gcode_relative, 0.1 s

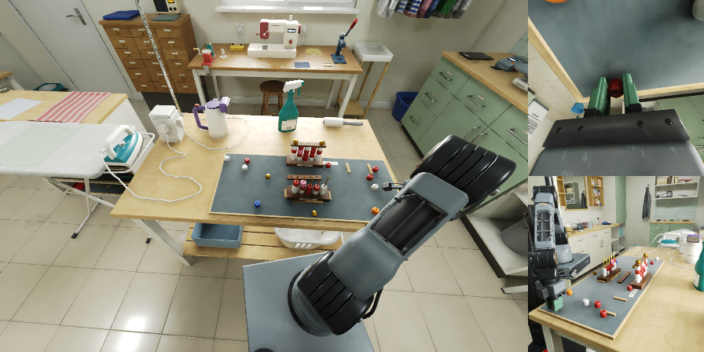R 301 -436 29, 0 0 -100, 98 -22 0, 22. Base. Camera 15 154 672, 63 -10 -77, -16 -99 0

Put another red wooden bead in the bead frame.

G91 G1 X0.0 Y1.1 Z3.4 A0.0 B0.0 C0.0 S0.0
